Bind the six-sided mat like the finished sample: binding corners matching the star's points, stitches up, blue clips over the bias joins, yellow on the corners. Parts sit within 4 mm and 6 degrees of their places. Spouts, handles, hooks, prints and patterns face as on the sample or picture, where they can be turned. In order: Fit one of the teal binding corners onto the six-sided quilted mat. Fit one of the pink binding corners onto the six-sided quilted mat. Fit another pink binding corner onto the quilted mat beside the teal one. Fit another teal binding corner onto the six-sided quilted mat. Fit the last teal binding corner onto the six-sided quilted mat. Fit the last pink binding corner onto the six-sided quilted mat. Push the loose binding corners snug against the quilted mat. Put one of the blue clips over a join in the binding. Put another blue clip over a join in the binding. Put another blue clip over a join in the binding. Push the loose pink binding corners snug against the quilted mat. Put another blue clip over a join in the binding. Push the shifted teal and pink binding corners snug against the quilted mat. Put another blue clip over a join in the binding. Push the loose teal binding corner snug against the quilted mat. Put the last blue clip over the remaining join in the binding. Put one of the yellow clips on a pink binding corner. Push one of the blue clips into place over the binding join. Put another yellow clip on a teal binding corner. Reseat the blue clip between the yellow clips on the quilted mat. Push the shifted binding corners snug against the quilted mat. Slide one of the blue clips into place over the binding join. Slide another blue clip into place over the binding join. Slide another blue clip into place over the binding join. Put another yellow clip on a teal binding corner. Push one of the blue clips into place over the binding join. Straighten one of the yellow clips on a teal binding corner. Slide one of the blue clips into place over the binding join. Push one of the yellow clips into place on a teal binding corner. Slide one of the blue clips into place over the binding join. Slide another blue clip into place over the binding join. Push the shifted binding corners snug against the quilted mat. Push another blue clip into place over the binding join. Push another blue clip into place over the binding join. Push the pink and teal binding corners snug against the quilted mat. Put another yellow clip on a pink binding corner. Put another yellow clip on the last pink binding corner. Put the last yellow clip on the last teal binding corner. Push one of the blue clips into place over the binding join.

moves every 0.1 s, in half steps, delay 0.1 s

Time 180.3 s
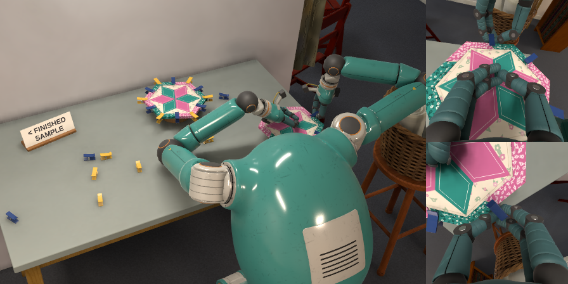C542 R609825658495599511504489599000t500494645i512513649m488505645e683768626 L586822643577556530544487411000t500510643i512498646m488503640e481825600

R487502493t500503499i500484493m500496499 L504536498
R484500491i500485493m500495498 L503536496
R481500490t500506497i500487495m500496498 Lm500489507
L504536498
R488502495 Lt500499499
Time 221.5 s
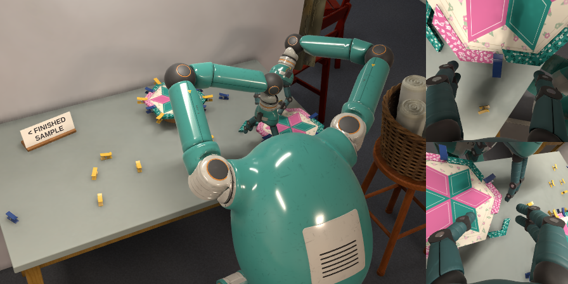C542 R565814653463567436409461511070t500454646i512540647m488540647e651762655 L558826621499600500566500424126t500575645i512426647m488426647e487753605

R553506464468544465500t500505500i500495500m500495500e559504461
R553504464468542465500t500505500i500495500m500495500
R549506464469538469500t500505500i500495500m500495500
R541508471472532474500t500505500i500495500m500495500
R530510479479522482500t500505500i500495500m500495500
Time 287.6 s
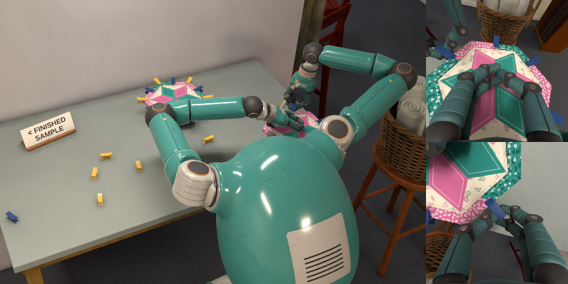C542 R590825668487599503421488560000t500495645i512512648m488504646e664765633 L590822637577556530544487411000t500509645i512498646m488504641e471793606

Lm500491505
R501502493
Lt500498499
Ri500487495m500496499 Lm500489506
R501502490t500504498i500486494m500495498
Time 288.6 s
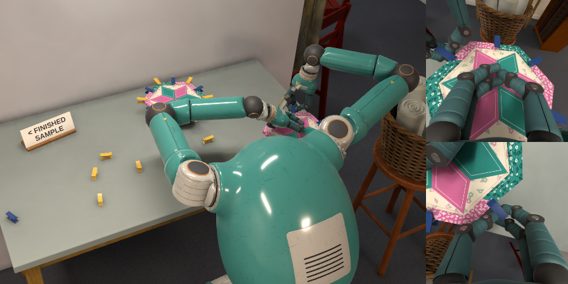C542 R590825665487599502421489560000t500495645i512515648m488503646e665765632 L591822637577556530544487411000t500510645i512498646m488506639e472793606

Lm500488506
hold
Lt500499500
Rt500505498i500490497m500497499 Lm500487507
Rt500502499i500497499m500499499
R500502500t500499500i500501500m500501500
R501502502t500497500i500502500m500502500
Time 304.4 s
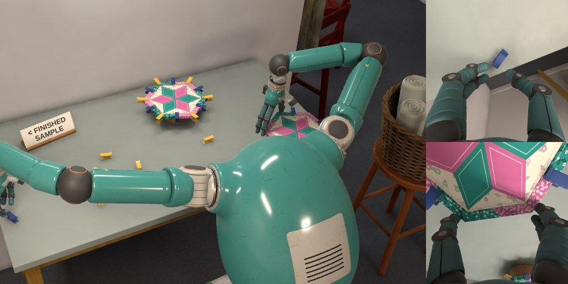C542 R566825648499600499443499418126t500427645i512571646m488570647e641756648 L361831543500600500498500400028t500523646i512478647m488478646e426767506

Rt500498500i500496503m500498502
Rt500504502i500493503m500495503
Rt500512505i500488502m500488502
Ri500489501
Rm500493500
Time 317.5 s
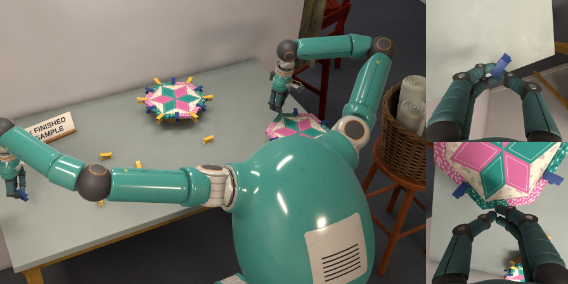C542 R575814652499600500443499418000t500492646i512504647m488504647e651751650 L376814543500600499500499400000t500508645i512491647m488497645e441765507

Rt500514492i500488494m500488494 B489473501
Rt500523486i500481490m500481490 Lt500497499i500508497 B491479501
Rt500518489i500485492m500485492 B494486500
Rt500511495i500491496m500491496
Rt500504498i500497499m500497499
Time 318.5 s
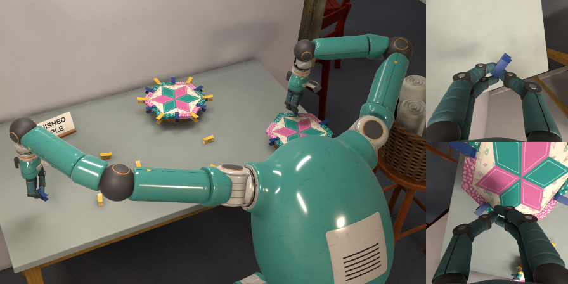C542 R585814653499600499443499418000t500494644i512502646m488502646e661751651 L386815544500600499500499400000t500509645i512492647m488497645e451765508

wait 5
Rt500501500
Ri500499500
Rm500499500
hold
hold
R501498497499506503500 L510498506
R501498497496512505500 L524496514
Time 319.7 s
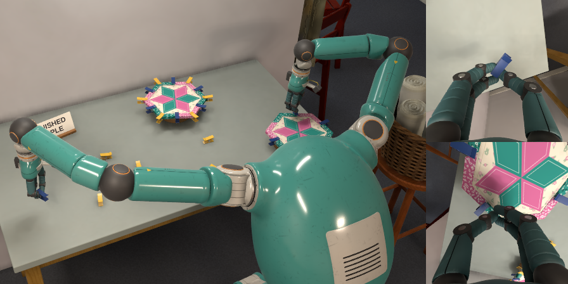C542 R585814653499600499443499418000t500494644i512502646m488502646e661751651 L386815544500600499500499400000t500509645i512492647m488497645e452765507

R503496494493524508500 L546494530
R504496491489538513500 L567492543502500499500
R506496485484550516500 L589492559504498498500
R507496483479556516500 L601494566
R507498483476558515500 L609496571504500498500
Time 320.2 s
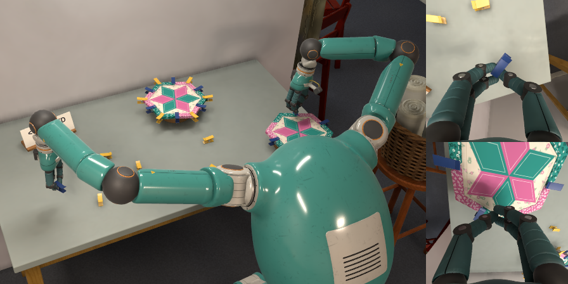C542 R586813650487599492421484441000t500494644i512502646m488502646e670754648 L403813555500600500501500400000t500509645i512492647m488497645e456761500

R507498483474560514500 L610498572504500498500
R506500481471560513500 L610500572
R506500481468558513500 L610500572503498496500
R507500483465556510500 L610500572
R507502483464554508500 L609502571504500498500
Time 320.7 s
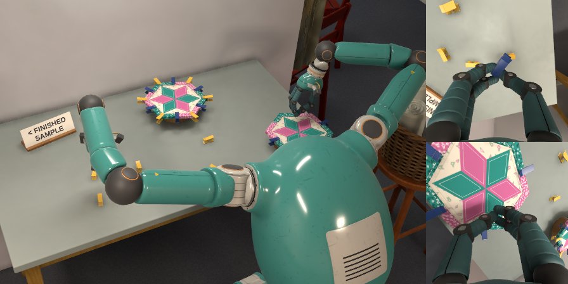C542 R587812645466592479407465497000t500494644i512502646m488502646e681760641 L433812573500600502502502400000t500509645i512492647m488497645e456760502

R507504483461554508500 L610504572504500498500
R507504483460554506500 L610502572
R507504483456550503500 L607504572503498496500
R505504484454548502500 L607504572e471530586
R504506482454546502500 L607506572
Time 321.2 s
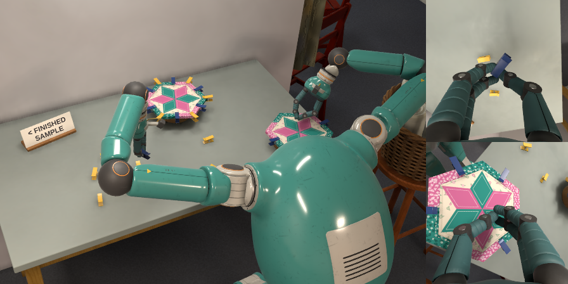C542 R588813640448579467421470554000t500494644i512502646m488502646e690765634 L462813592501600505503505400000t500509645i512492647m488497645e448768519

R506506481451546502500 L610504572502498499500
R507508483450542500500 L609508571504498498500
R505508484452538499500 L609508571
R504508486459530500500 L606508570
R504508491468522499500 L609508571502498499500e531510624
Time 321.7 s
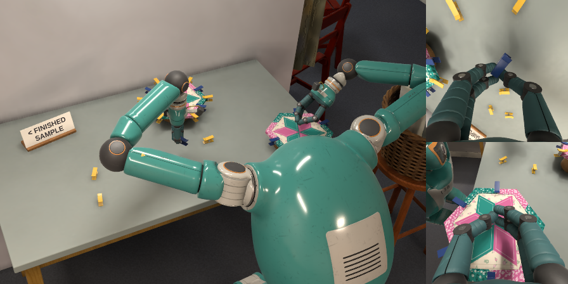C542 R589814635434564460447499585000t500494644i512502646m488502646e695768628 L489815609502600506503506400000t500509645i512492647m488497645e447774545

R503516494481512499500 L609510571504498498500
R501522497 L609510571
R500516500 L609512571504500498500
R500506500 L609512571
L607514572504498500500
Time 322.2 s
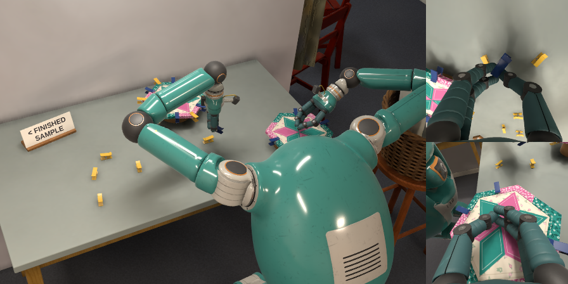C542 R589818634430557457456513589000t500494644i512502646m488502646e696768627 L521818630502600508504508400000t500509645i512492647m488497645e464777584

L606516570e585502586
Re503506501 L605516568504500498500e588498575
L599516565504500498500
R500500500 L585518552
L566518535
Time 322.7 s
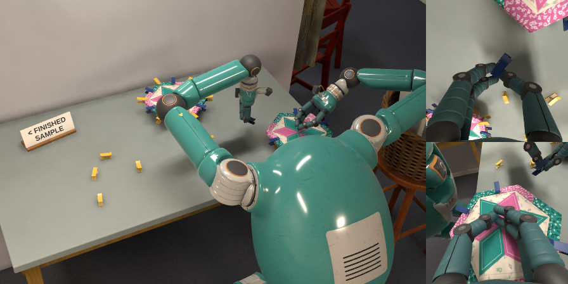C542 R589818634430558458456512589000t500494644i512502646m488502646e697769627 L547821646503599510505510401000t500509645i512492647m488497645e483778601

L545516512504500498500
L529514495
L514508492
hold
L500500500
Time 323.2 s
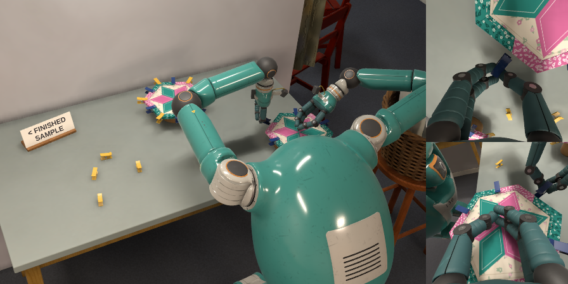C542 R589818634430558458456513589000t500494644i512502646m488502646e697769627 L558825650504599511506511401000t500509645i512492647m488497645e492780606

hold
hold
R501512502
R500524504
R499522503
R498514501 L498500501
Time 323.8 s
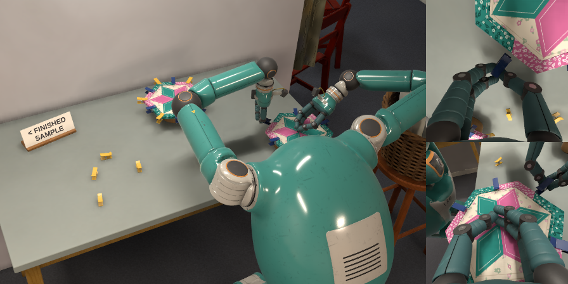C542 R589821634430557458456512589000t500494645i512502646m488501646e696769628 L558825650504599511506511401000t500509645i512492647m488497645e492780606

R494510506 L492500507
R486510512 L483500514
R477508521m500502501 L476500522
R471506527500500500500m500505502 L473502526
R473506526t500502499 L477502524
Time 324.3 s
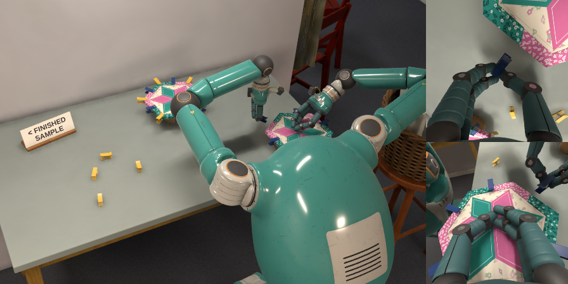C542 R585822638430557457456513589000t500492645i512502646m488497643e692767633 L554825653504599511506511401000t500509645i512492647m488497645e491780605

R477504521 L479500520
R485492515 L486500512
R494480506t500501499
R498480501m500502501
L502498499501500502500
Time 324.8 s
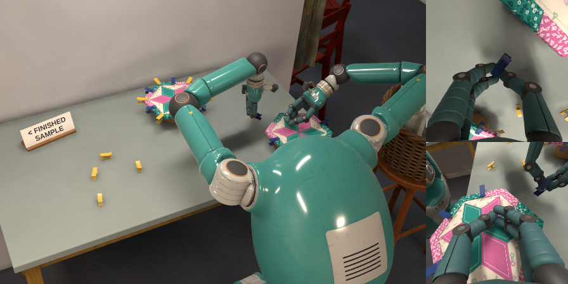C542 R582819641430557457456513589000t500493644i512502646m488502645e689766636 L551825656504599511506511401000t500509645i512492647m488497645e490780605

R500496500t500501500
hold
hold
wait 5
Rm500500501
Rm500499500
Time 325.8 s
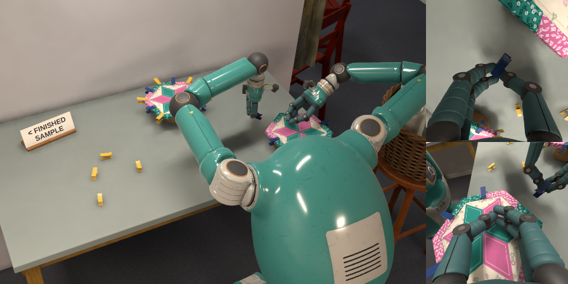C542 R582819641430557457456513589000t500493644i512502646m488502646e689766636 L551825656503599512506511401000t500509645i512492647m488497645e490780605

Rt500501500
Rt500502500
hold
hold
hold
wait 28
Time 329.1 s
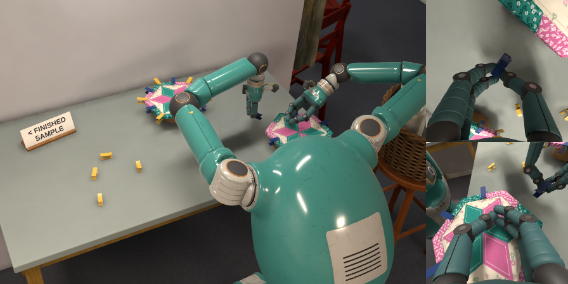C542 R582819641430557457456513589000t500494645i512502646m488502646e689766636 L551825656503599512506511401000t500509645i512492647m488497645e490780605

hold
hold
hold
hold
hold
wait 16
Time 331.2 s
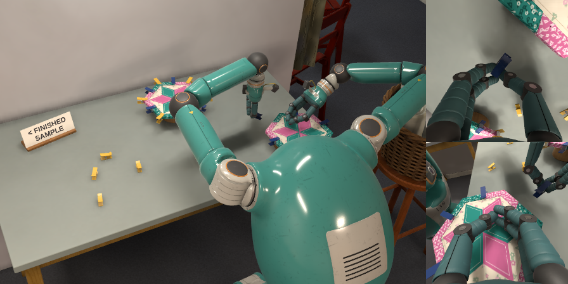C542 R582819641430557457456513589000t500494645i512502646m488502646e689766636 L551825656503599512506511401000t500509645i512492647m488497645e490780605

hold
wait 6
R505506497 L506500494
R511512492 L514500488
R515516490 L524500478
R513516491 L529500473499500498500e506496503
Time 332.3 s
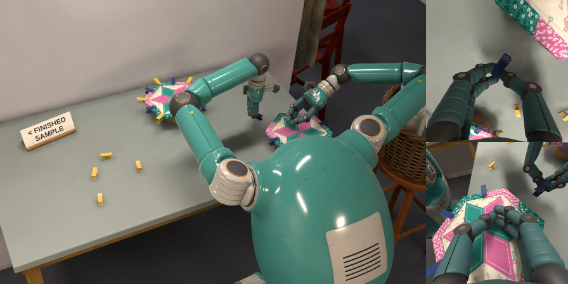C542 R584820640430557457456513589000t500494645i512502646m488502646e691767634 L553825654503599512506511401000t500509645i512492647m488497645e491780605

R509524495 L526500477e509492504
R504530498 L516500484
R505532497i500499499 L510500493
Rm500502502 L504504500498500501500
R508530493
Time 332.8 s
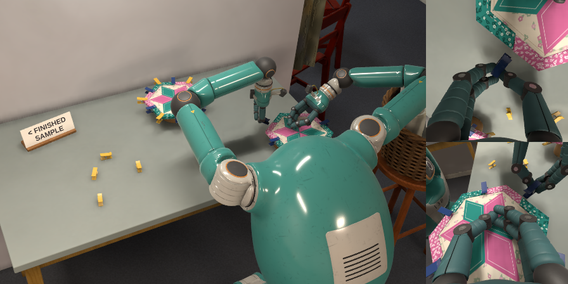C542 R584822640429556458456511589000t500493645i512502646m488499643e691767634 L557825650504599511506511401000t500509645i512492647m488497645e492779605

hold
Rt500501499
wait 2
Rm500503503 L500498504
hold
L502500504
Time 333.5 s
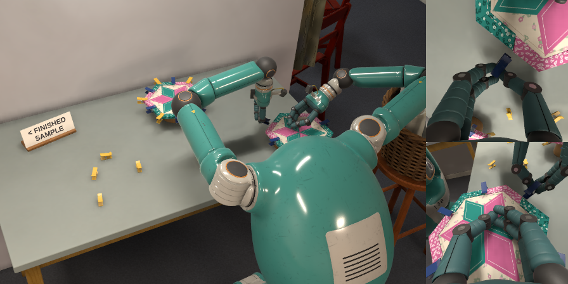C542 R584822640429556458457512589000t500493645i512502646m488499643e691767634 L557825650503599511506511401000t500509645i512492647m488497645e492779606

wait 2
Rt500501500m500504503 L509502500502500499500
L519502497
L522502495502500499500
L521500493
Rt500500499 L523500492
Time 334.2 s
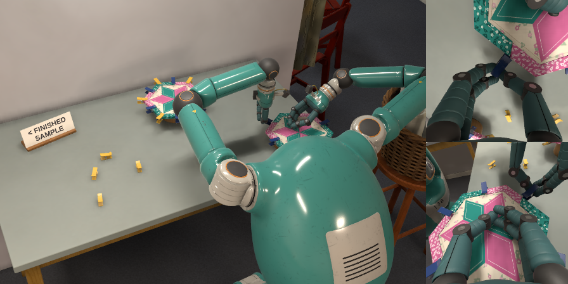C542 R584822639429556458457512589000t500493645i512502646m488500643e691767634 L561826649504599512506512401000t500509645i512492647m488497645e494779606

L527500490
L527500487
Rm500506504 L531500486
L528500489
hold
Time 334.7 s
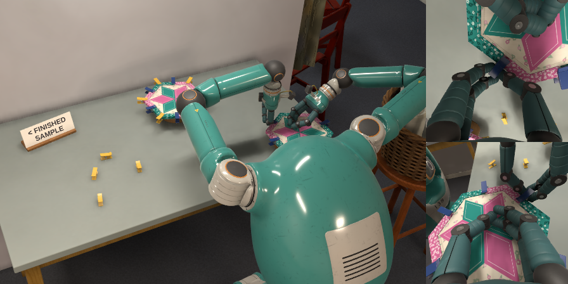C542 R584822639429556458457512589000t500491644i512502646m488498642e691767634 L565825647503599513507513401000t500507645i512489648m488497645e496779607

Rt500501500
hold
Li500512495m500502500
L517502493499498498500t500497499i500513494m500503499
Rm500507505 L517502493498496496500
Rt500501500 L519500492498494496500t500493497i500511496
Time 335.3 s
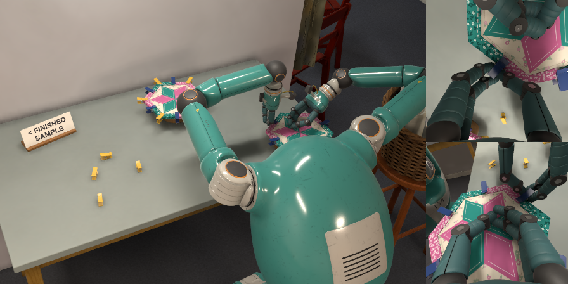C542 R584822639429557458457512589000t500491644i512502646m488498641e691767634 L565825646503599513509513401000t500506644i512488648m488497645e496779607

L521500493498494496500t500494497
L521500493499494498500
Rt500500499 L521500493499494498500
hold
Rm500508505
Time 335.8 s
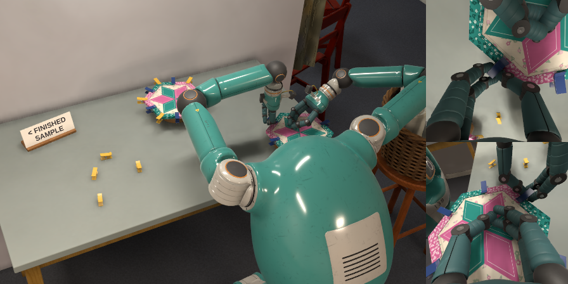C542 R584822639429557458457512589000t500491644i512502645m488497641e691767634 L565825646503599513515512402000t500505644i512488648m488496645e497779607

hold
Rt500501500
R509526495 Lt500496498i500509497m500502499
L516502496t500499500i500503499m500501500
L511502499t500501500i500499500m500499500
L505500502t500503500i500498500m500498500
R507522496 L500502504499500498500t500504500i500497500m500497500
R507500496 L491502509t500505500i500496500m500496500
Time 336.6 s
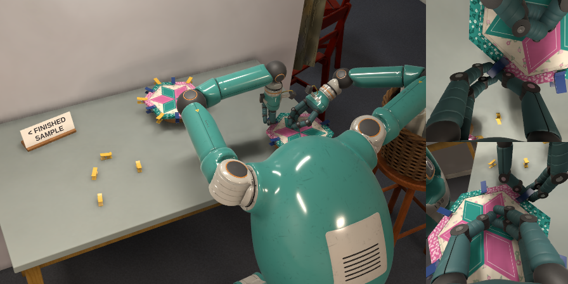C542 R584822639429557458457512589000t500491644i512502645m488498641e691767634 L565825646504599513514512402000t500506644i512485648m488495645e496779607

R507480496 L480498513t500516501i500489499m500486501
R504478498m500506503 L472488515t500518501i500492499m500486501
Rt500504498i500497498m500498499 L468476513t500513501i500495499m500488501
Rt500514492i500489494m500489494 L461470503499496498500t500505500i500499499
R500500500t500523486i500482490m500481490 L448470492497492499500i500501499m500497500
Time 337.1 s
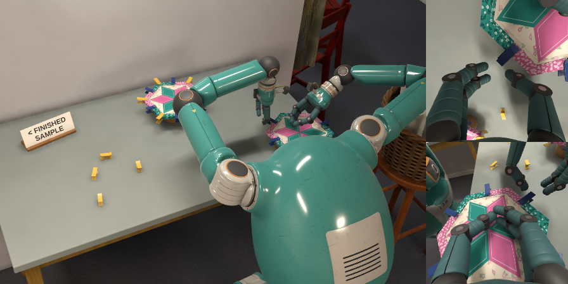C542 R585819639430557457456513589000t500492643i512501645m488504645e692767633 L559822649504599512515512402027t500523645i512477647m488481647e493778606

Rt500519488i500484491m500484492 L421484477497488499500e437488464
Rt500511494i500490495m500491496 L399498468497484499500m500499500
Rt500504498i500496498m500497499 L382506464496482497500t500500501
Rt500498501i500501501m500502501 L377508462495480498500
Rt500495502i500503502m500504502 L374506461495480498500
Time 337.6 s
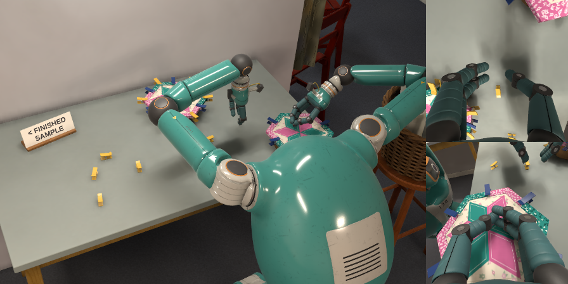C542 R585819639430557457456513589000t500494642i512500645m488501644e692767633 L530820641504599510530508405028t500523646i512478647m488479647e470778591

Rm500504502 L375506463496480500500
R500500500i500502501 L377506462496480500500
Rm500501500 L375506463496480500500e442496409
Rt500509496i500494497m500492497 L374506461496480500500e450492409
Rt500519489i500485492m500484492 L374506461496480500500e460492413
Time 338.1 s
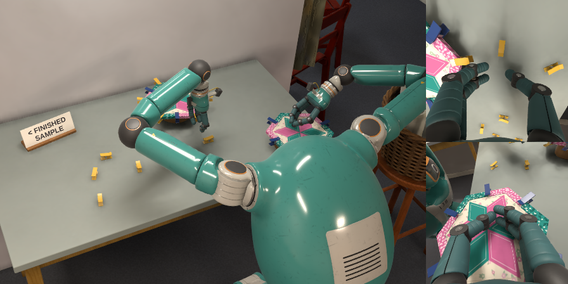C542 R585819639430557457456513589000t500491643i512502646m488503645e692768633 L497821631503600507547505412028t500523646i512478647m488479647e453779567

Rt500523486i500482489m500481490 L375506463496478500500
Rt500515491i500487493m500488493 L375508463496478500500
Rt500508496i500493496m500494497 L374510461496480500500
Rt500501499i500499499m500499499 L374510461496480500500
Rt500495502i500504501m500504501 L377512462496480500500
